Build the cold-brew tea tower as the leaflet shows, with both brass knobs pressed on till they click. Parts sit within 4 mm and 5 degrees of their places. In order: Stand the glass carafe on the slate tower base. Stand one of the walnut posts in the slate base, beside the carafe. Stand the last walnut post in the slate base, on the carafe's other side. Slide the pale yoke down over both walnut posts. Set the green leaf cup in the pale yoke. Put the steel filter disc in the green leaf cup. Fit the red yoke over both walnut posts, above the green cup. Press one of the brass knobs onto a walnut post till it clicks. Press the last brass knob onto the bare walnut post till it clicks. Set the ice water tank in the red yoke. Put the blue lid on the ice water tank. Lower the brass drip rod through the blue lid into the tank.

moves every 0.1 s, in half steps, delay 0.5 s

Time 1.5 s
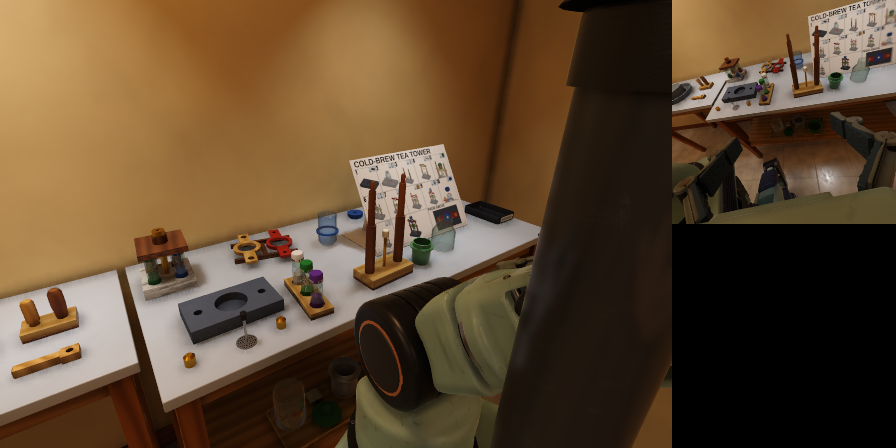C524 R574570377443555561573501568138e562505268

hold
B500500495
B500500483
B500500467
B500500452
B500500440
B500500434
B500500431
B500500433
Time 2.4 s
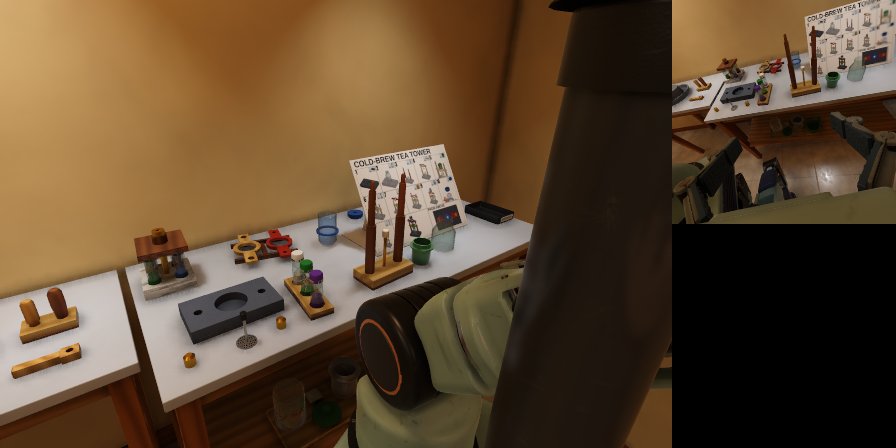C524 R577570375446555564577501564138e559505267

B500500440
B500500452
B500500466
B500500482
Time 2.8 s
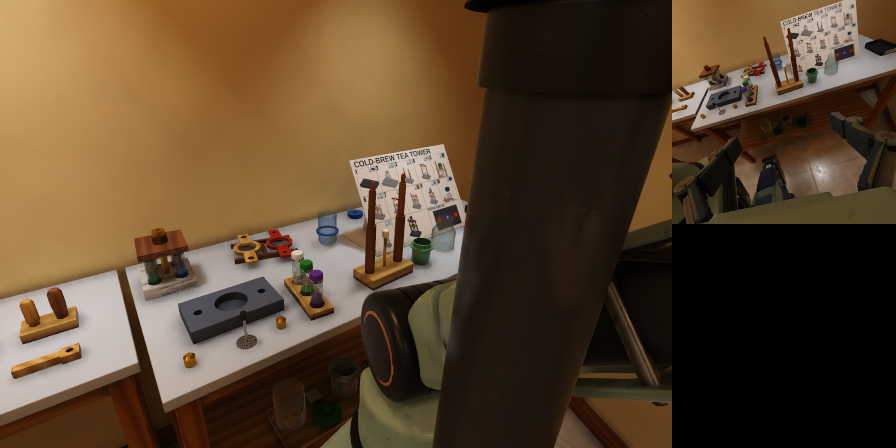C524 R587570365459555573587501548138e549505262

B500499495
B501496501
B503491502
B505487500
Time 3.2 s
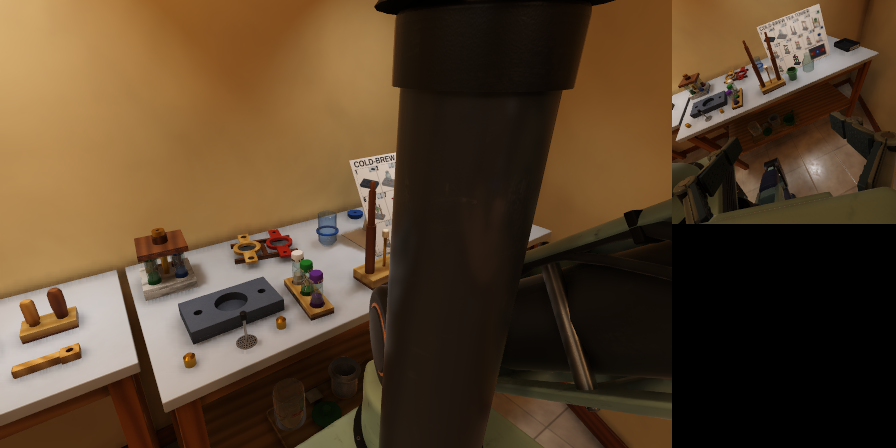C524 R593570355471555578594501535138e540505260

B506483500
B506479500
B507475500
B509472500
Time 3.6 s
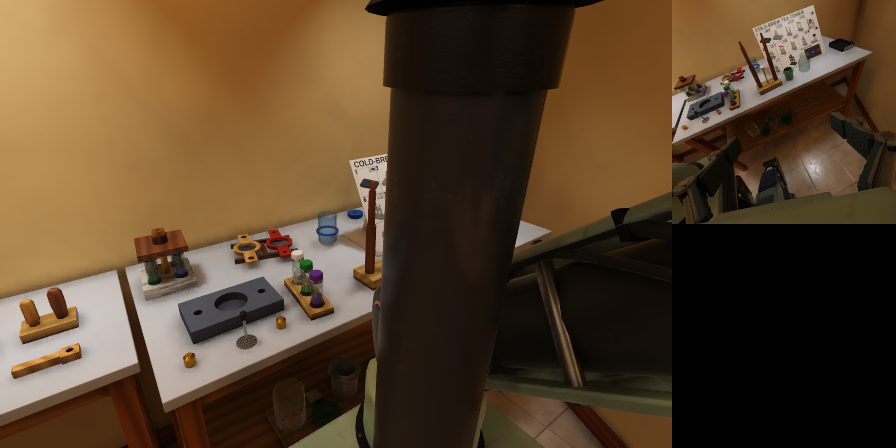C524 R594570356471555578594500534138e540505261

B510469500
B511467500
B511465500
B512463500
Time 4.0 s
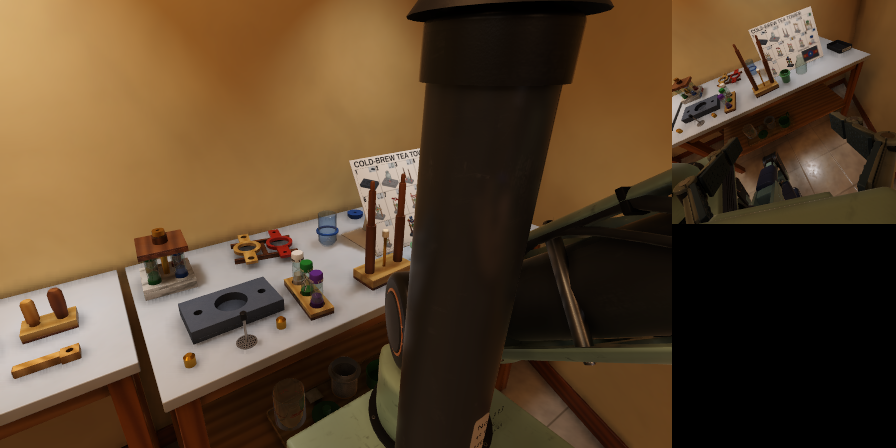C524 R600570363471555578594500534138e546505268

B512462500
B512462500
B512462500
B512463500
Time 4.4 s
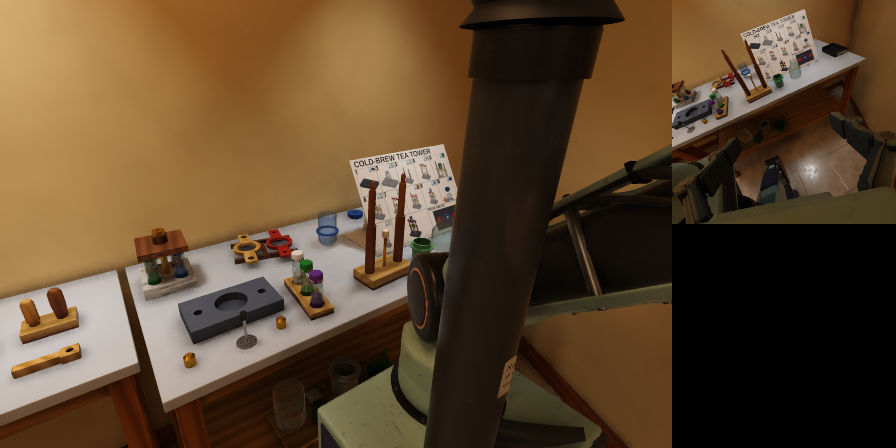C524 R609570375471555578594501534138e555505280

B512463500
B511465500
B510466500
B509469500
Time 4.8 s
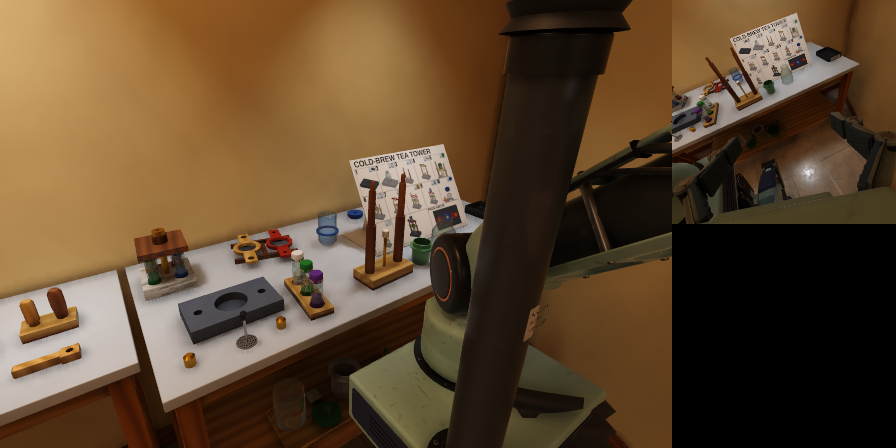C524 R620570389471555578594501534138e566505293

B509471500
B509475500
B507479500
B506482500
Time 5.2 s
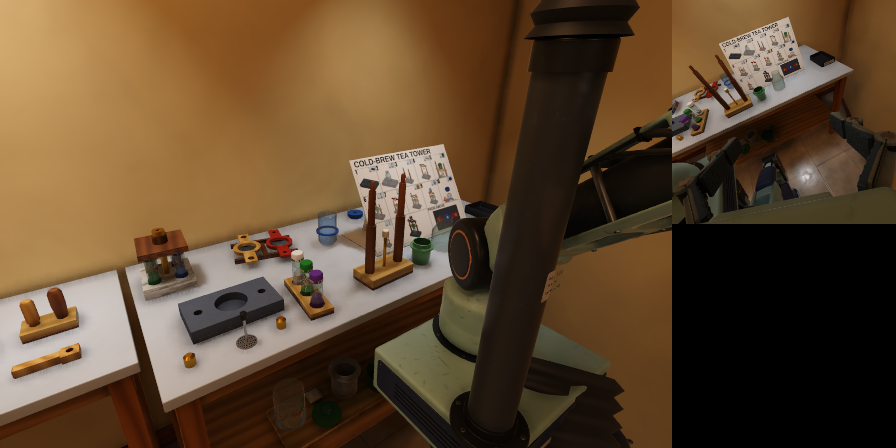C524 R630570402471555578594501534138e576505306

B504486500
B503490500
hold
hold
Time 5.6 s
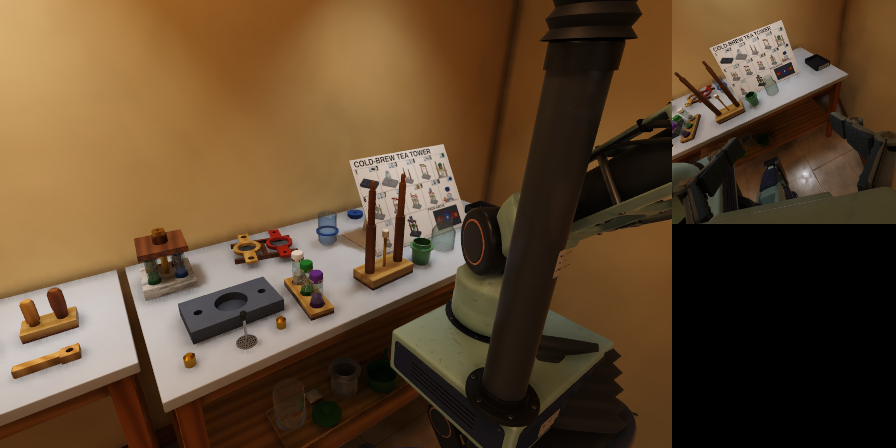C524 R637570411471555578594501534138e583505315

hold
hold
hold
R493504509498500500500
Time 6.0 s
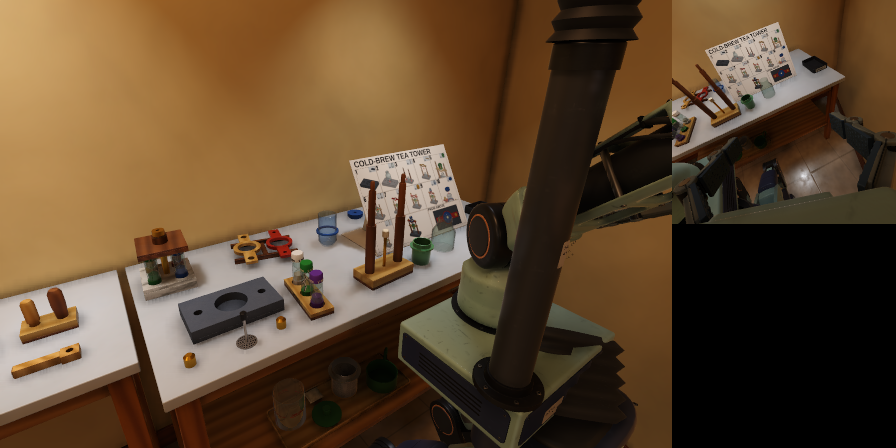C524 R640570415471555578594501534138e586505319

R485508522496502500500
R477514544489504495500
R467520561481508492500
R459524578475512493500e475440563
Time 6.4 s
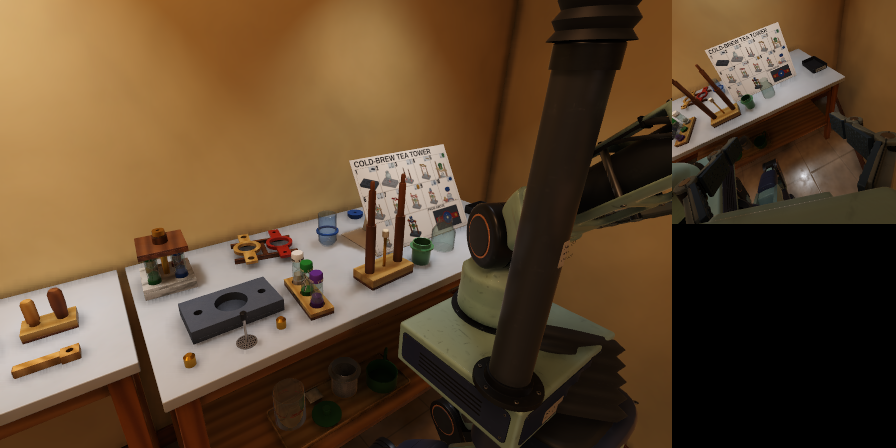C524 R640570414471555578594501534138e586505319

R459524580475512493500e478444568
R472516551483508494500e492476531
R490506517e508514481
Re521536456
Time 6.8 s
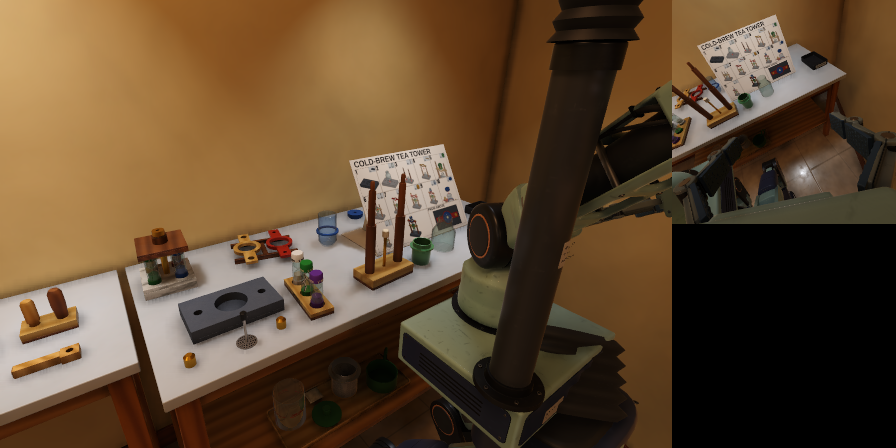C524 R635573423476562574595500531138e583498325

Re525540455
R489504523496502500486e519512490
R471516559484508496500e508464549
R468520565481510494500e507454563
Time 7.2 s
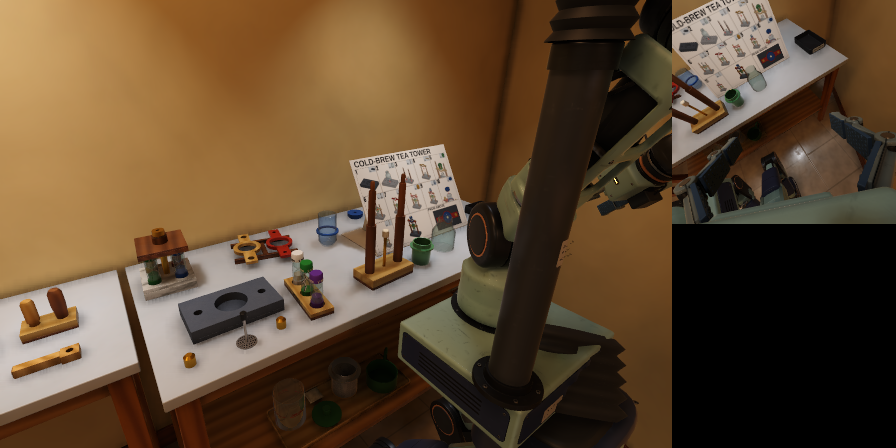C524 R629576435482573566597500525138e582493332

R482512534e516490518
R497500506e527524477
Re532536463
R490504517498502500481e531516494
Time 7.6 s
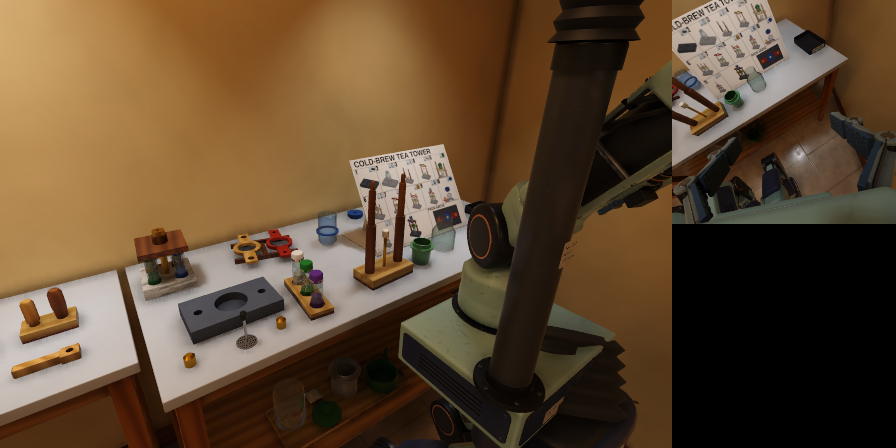C524 R626577441485576564597501522132e586494332

R474516553490506499500e522468555
R458526584486506496473e512438606
R453528593488506497500e515442614
R451526589e522462603
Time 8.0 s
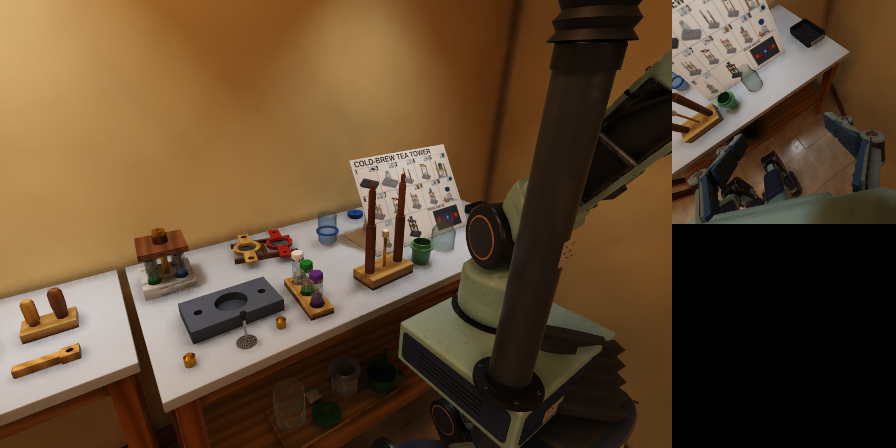C524 R624579445488579560598500520124e590495331

R449526589e523472599
R445530588506498501500e521478597
R442532586510496499500e521486593
R441534576512496499500e521494583
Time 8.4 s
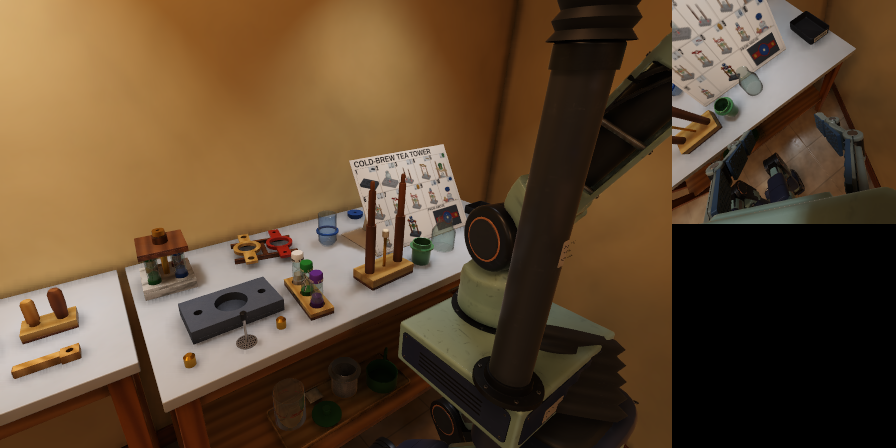C524 R616583461491584554599500516096e595486349

R438534565512496501500e523500575
R439532557512498501500e524504573
R442530546510500501500
R447528536508502501500
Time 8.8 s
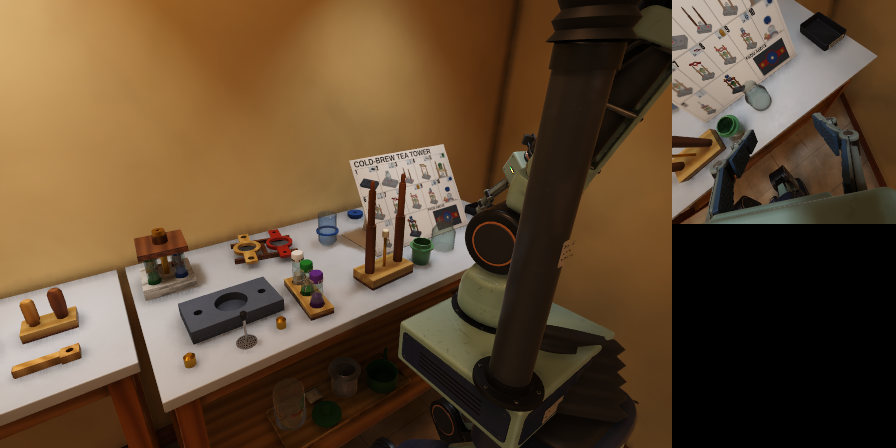C524 R604590480490582556598500517096e599481370

R461522526
R474514517
R487506509
R494504501500502500500
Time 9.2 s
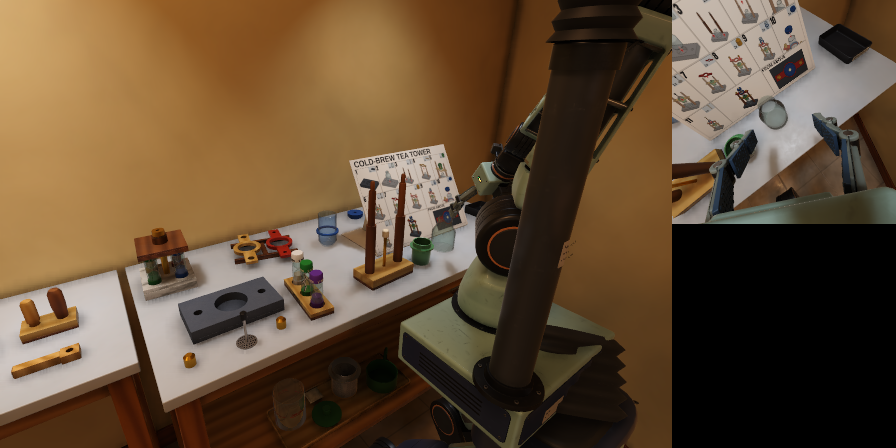C524 R591597493488578562598500519096e603481387

R498502500
hold
hold
hold
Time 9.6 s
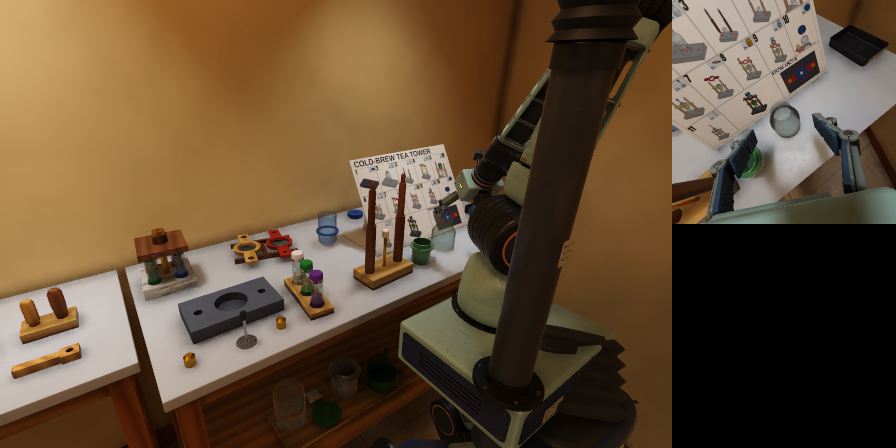C524 R584600497489577563598500518096e602481395

hold
R497506508
R494516515
R491530523
R491538527500498500500
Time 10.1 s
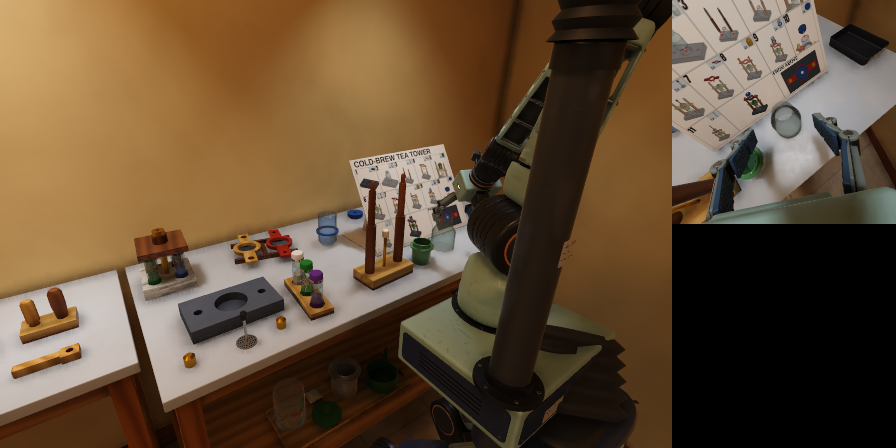C524 R584601497489577563598500517096e602481395

R491546527
R495548526
R495546522e516528556
R498538518e511524548
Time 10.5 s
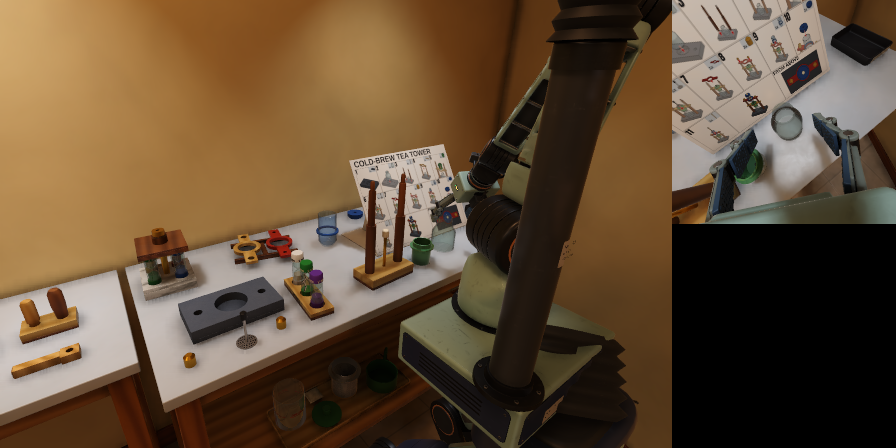C524 R583604500489577563598500517096e603482401

R497528510e508518533
R499516506e506510519
R500506502e501506508
Re500502502
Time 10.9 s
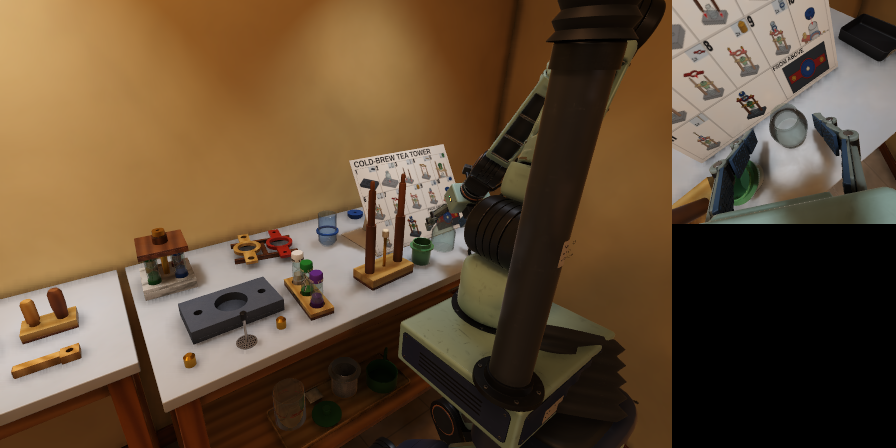C524 R582614506488577563598500518096e609489414

R500500500
R500500500500500500469
hold
hold
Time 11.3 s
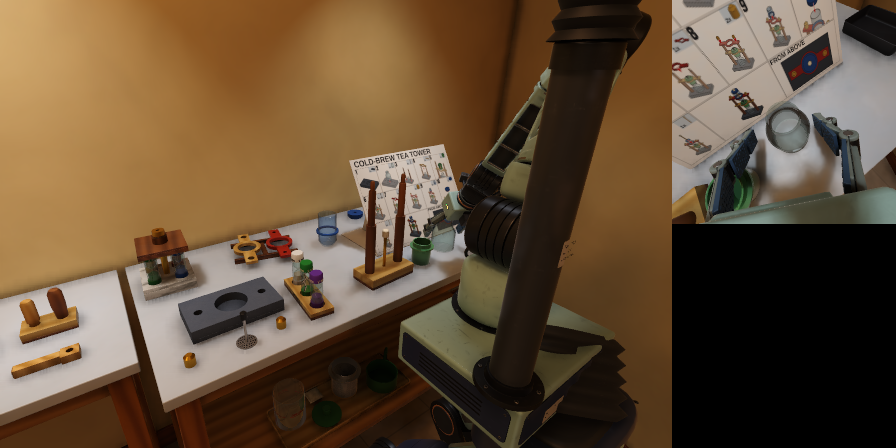C524 R581619507488577563598500518096e611492419

hold
hold
hold
hold
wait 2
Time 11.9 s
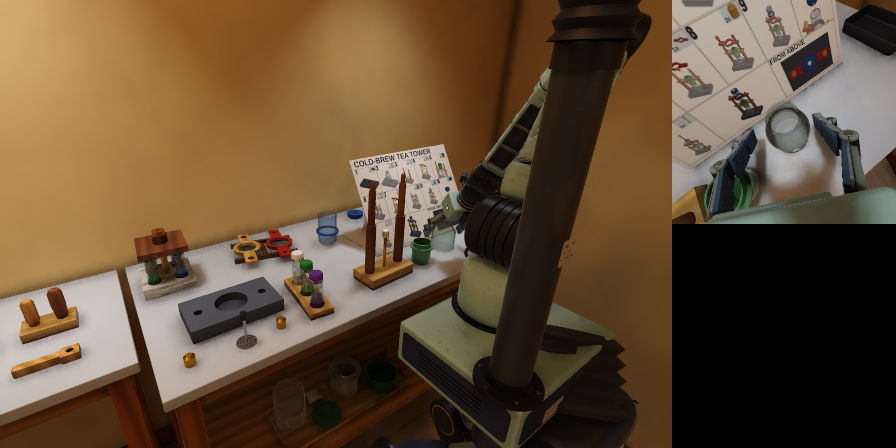C524 R581619507489577563598500518095e611492419

hold
R500500500500500500493
R500500500500500500504
hold
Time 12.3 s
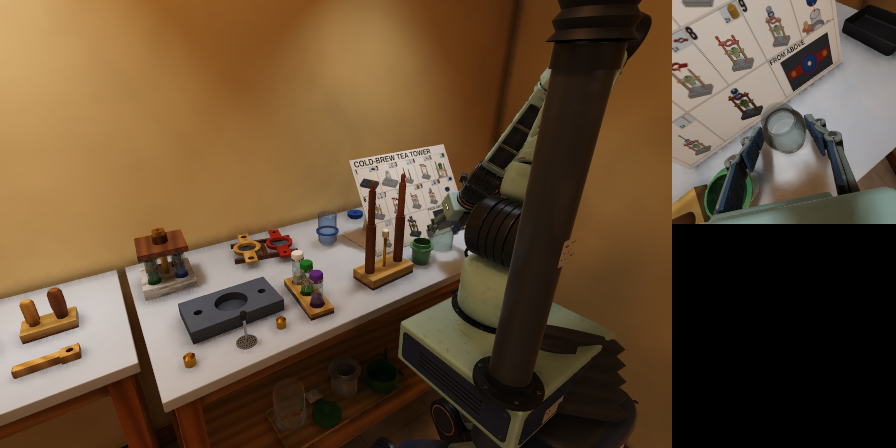C524 R581619507489577563598500518071e611492419

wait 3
R500488500
R498472500
R492446499500498500500
R482426498500496500500
R469412492500494500500
R457408491500490500500
R453420489500490500500
R453434489502490500500
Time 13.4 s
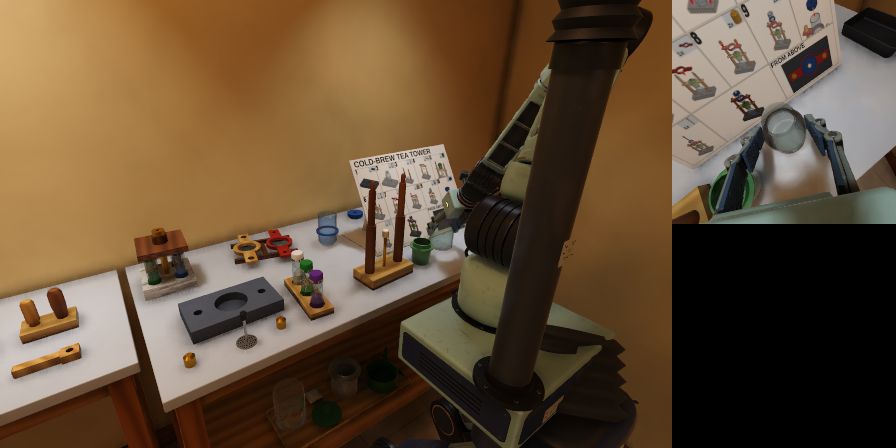C524 R581614507488577563598500518071e607487414

R455444489502488502500
R453446487500488502500
R451448486500488502500
R447450486500488502500e498498462
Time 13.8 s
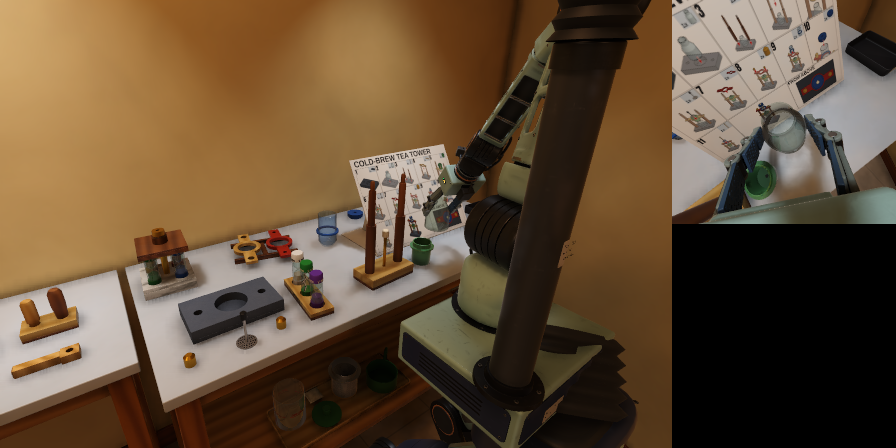C524 R573595505485577562597499524071e592478399

R436440480502486502500e509502457
R422432475502482500500
R411432470502478500500
R407440467500478502500e504502468
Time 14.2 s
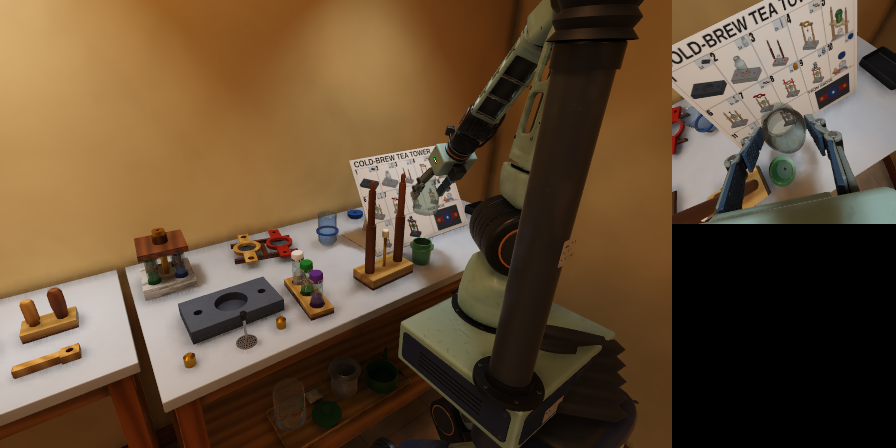C524 R563583502480577561595500531071e585476389

R405446465500476502500e503502476
R402454460500474502500
R398462456502474502500
R399474452502474502500
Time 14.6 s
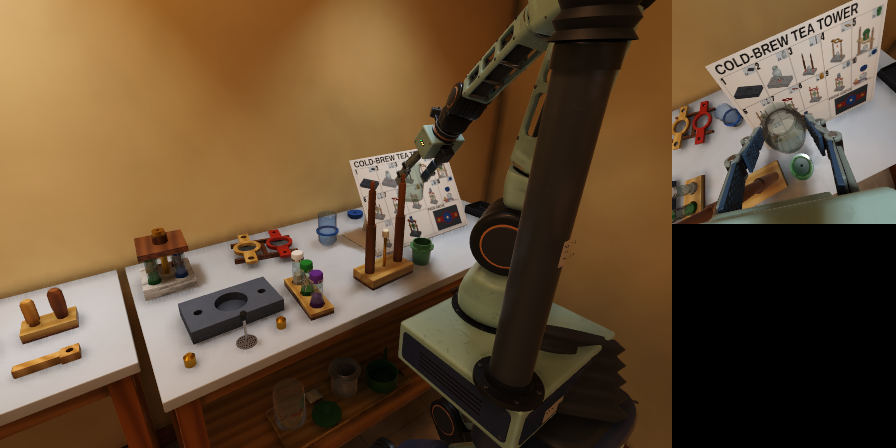C524 R549570498474577559591499542071e586476380

R397486448500472502500
R400496446500470502500
R402510444500468502500
R408522443500468502500
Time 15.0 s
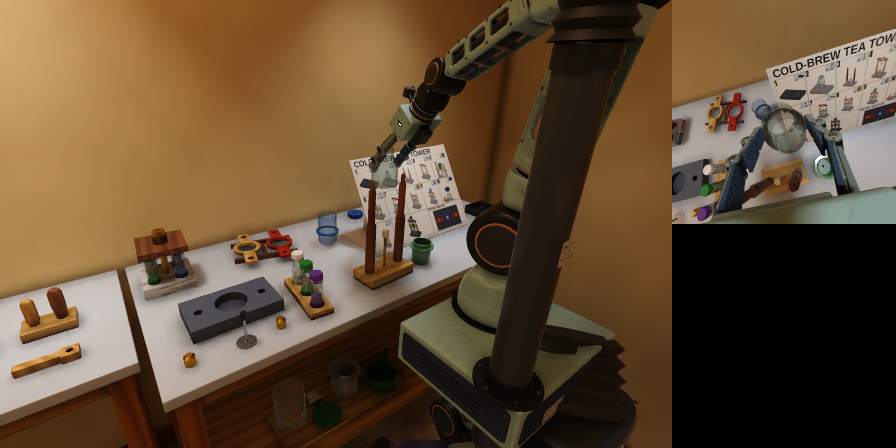C524 R529559490464577553582499557071e587477377

R410534441502466502500e488496533
R416542440502466502500e481496538
R422550441500466500500e470496537
R427556439500464500500
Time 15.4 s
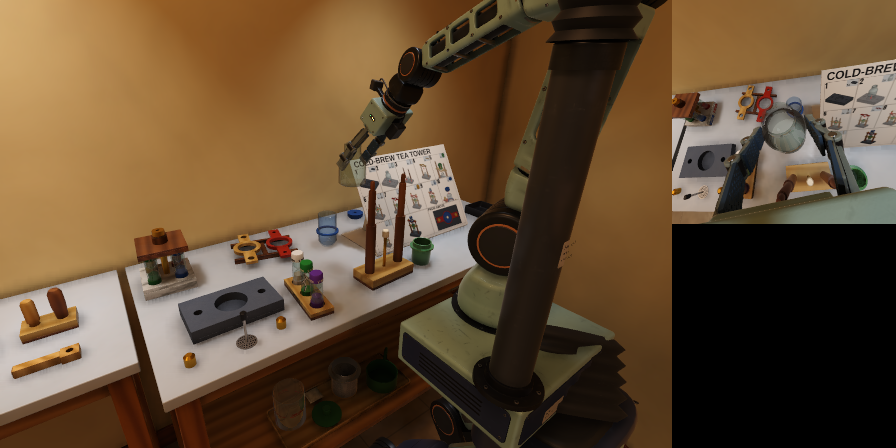C524 R507556479454576545569499572071e585476379

R429560439500462500500
R432562442500462500500
R434564444500462500500
R438560446502462500500
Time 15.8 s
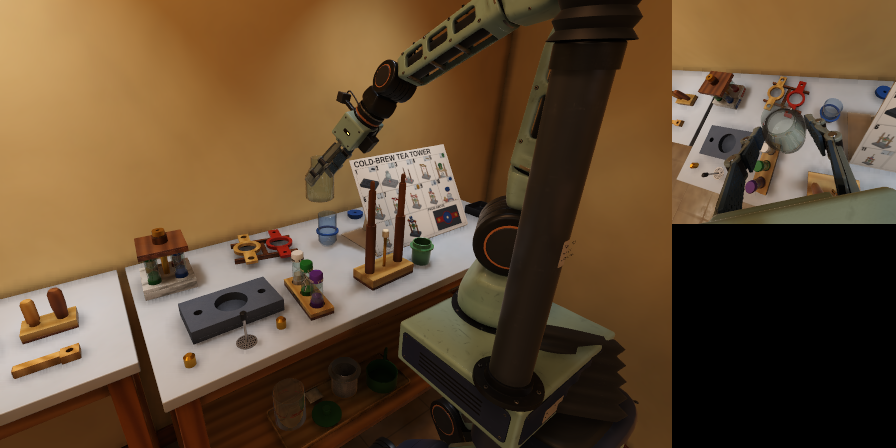C524 R487564466443576533549499587071e580475386

R440558449502462500500
R440558449500462500500
R439558451500462500500
R441554451500462502500
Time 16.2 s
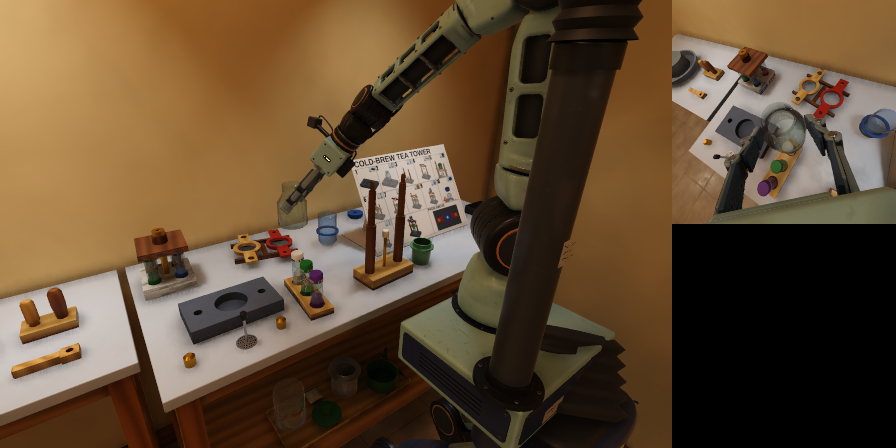C524 R471577453437576515522499597071e564475391

R441550451500462502500e412538512
R441546453500464500500e418542509
R445540457500466500500e430540510
R454532464500472500500
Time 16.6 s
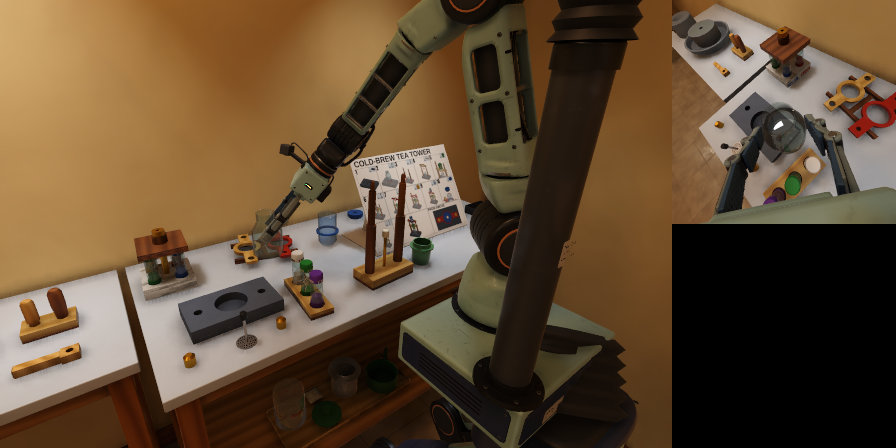C524 R457590442435576497494499600071e542480393

R467522474500478500500
R478514483500486500500
R489506493500492502500
R496502498
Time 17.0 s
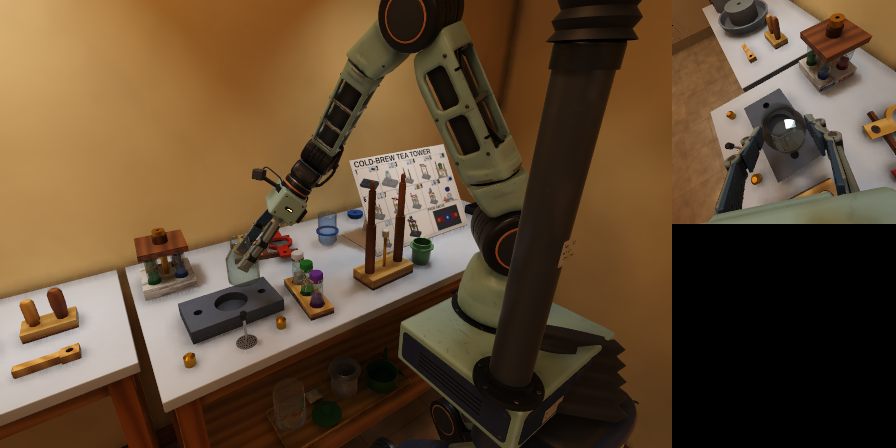C524 R444601431439576479466499594071e525489396

R498500500
hold
hold
hold
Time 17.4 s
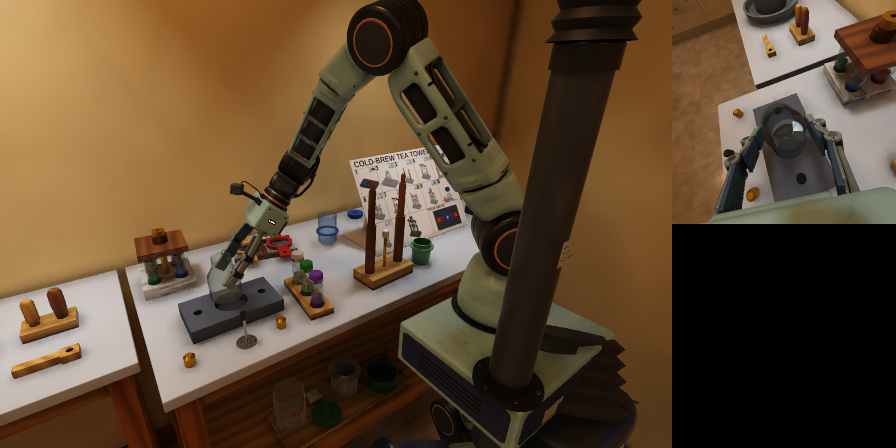C524 R437606426443576470453499588071e518493397

hold
R506494499
R512488497502500498500
R516488498
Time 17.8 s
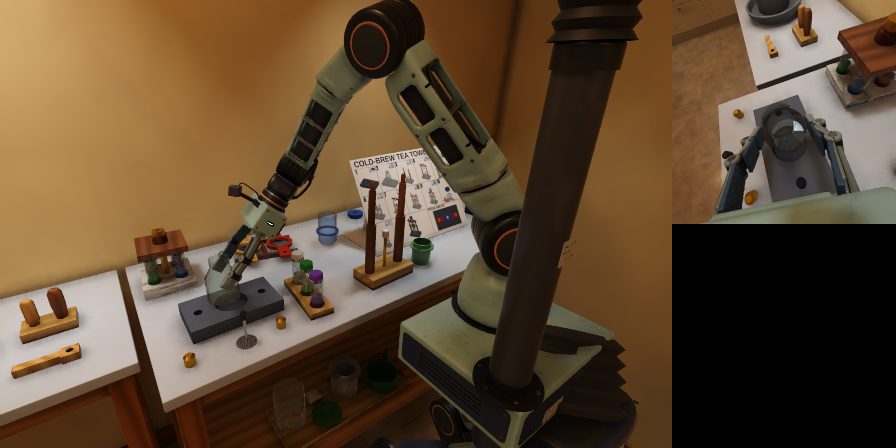C524 R437606426442576470452498588071e518493398

R514494498502500498500
R510496499
hold
hold
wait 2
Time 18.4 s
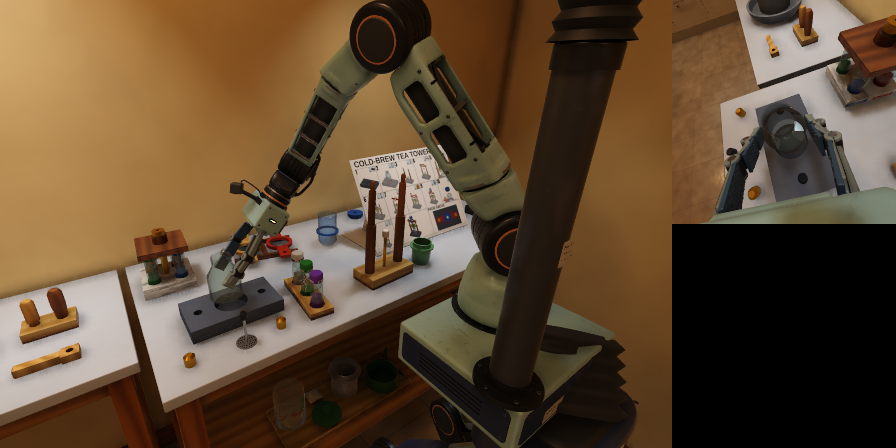C524 R440604425443577471452498588071e521491396

R502500500
hold
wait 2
R500504500
R500510500
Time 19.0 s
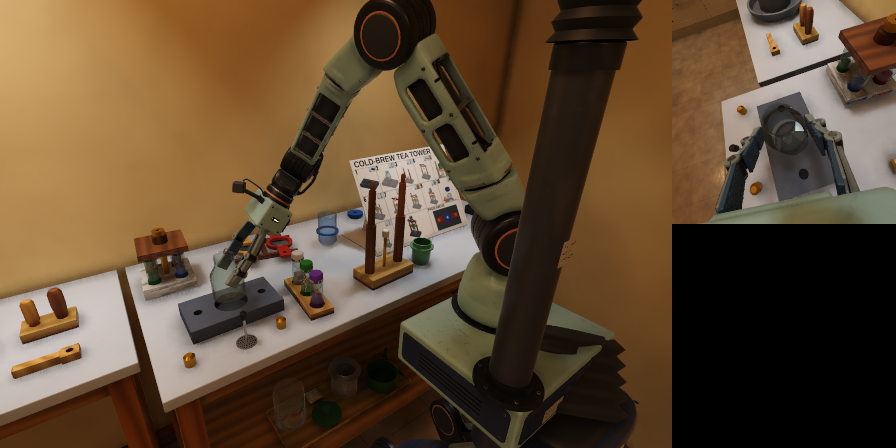C524 R440604425443577471452497588071e522491396

R500514500
R500514500
R500516500
R500520500
R500522500
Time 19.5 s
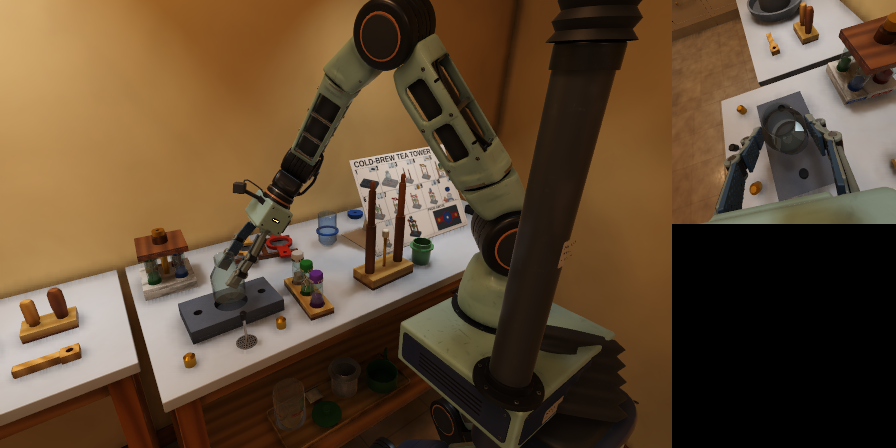C524 R440605425443577471452497588071e521491396

R500522498
R502520496
R503512494
R502506496
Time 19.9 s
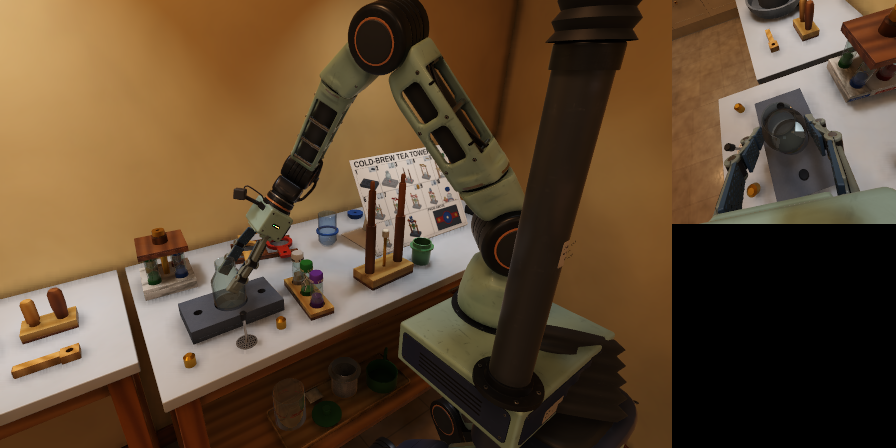C524 R440609425443577471452497588071e519493397

hold
R502502496500498498500
hold
R502500496
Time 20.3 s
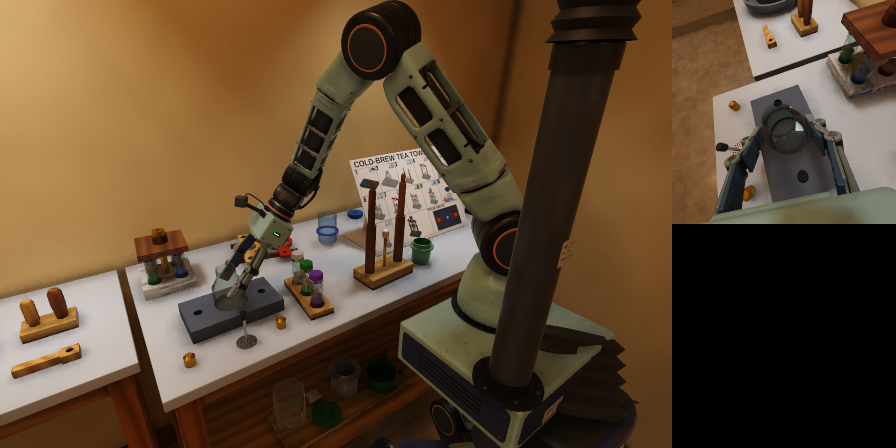C524 R440612426442577472453496588071e517494398

R502492496
R502482496
R502470496
R500466496e516486486
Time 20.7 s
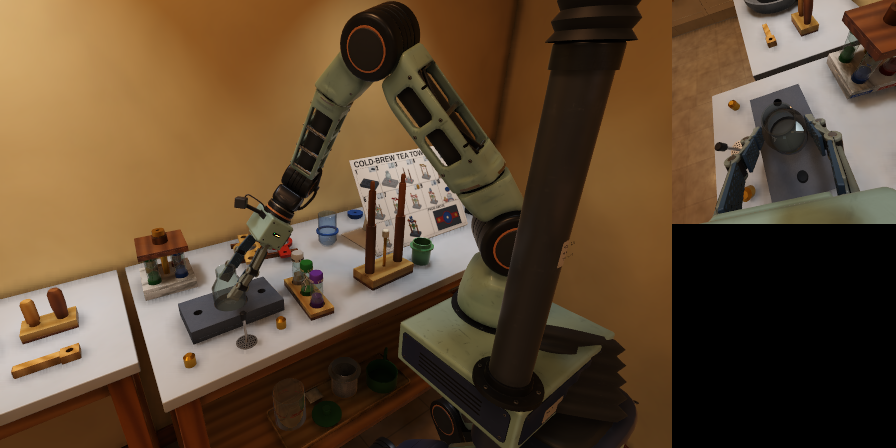C524 R440612426443577472452496588071e517494398

R500470496
R500480498
R500488500
hold
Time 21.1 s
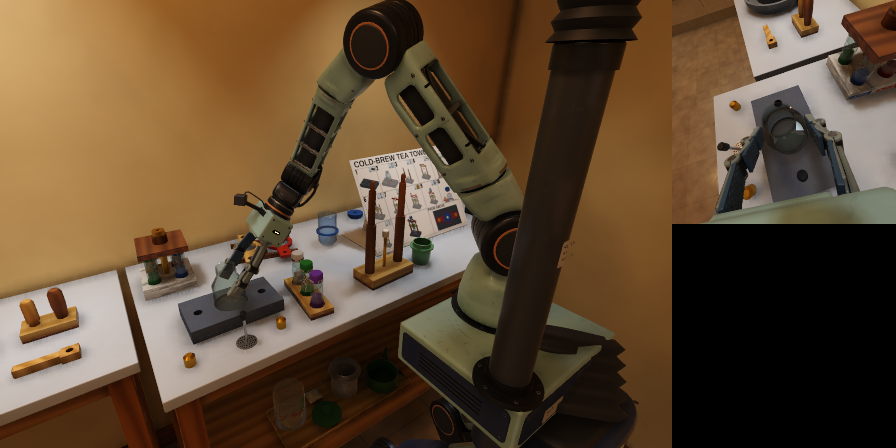C524 R440609425443577472452496588071e519493398

hold
hold
hold
hold
